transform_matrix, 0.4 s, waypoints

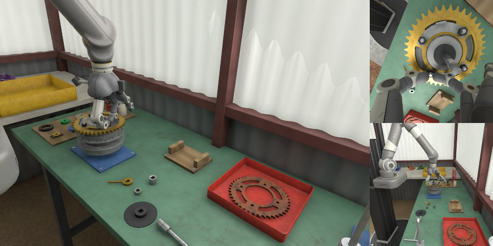R 441 115 880, 0 0 -100, 79 61 0, 7, tips 0 -17 158, 30 122 159, 0 13 160, -30 122 159. Base. Camera 140 -581 1243, 61 66 -44, 75 -66 5
matrix: -0.610 0.793 0.004 0.441 0.793 0.610 -0.003 0.115 -0.005 0.002 -1.000 0.880; gripper: 0.007; thumb: 0.000 -0.017 0.158; index: 0.030 0.122 0.159; middle: 0.000 0.013 0.160; ring: -0.030 0.122 0.159
base: 0.000 0.000 0.000

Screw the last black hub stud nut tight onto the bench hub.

matrix: 0.236 0.972 0.000 0.441 0.972 -0.236 -0.004 0.114 -0.003 0.001 -1.000 0.879; gripper: 0.000; thumb: 0.000 -0.011 0.155; index: 0.030 0.112 0.167; middle: 0.000 0.004 0.156; ring: -0.030 0.111 0.168
